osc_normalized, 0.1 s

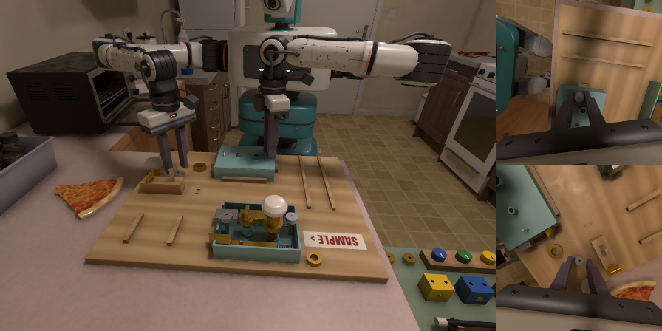R 428 -221 951, 0 0 -100, 87 -49 0, 34. L 330 16 975, 0 0 -100, 91 41 0, 28. Base. Camera 968 95 1331, -83 -18 -53, -22 98 0

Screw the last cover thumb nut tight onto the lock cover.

[0.000, 0.000, 0.000, 0.000, 0.000, 0.000, 0.46, 0.000, 0.000, 0.000, 0.000, 0.000, 0.320, 0.57, 0.000, 0.000, 0.000]
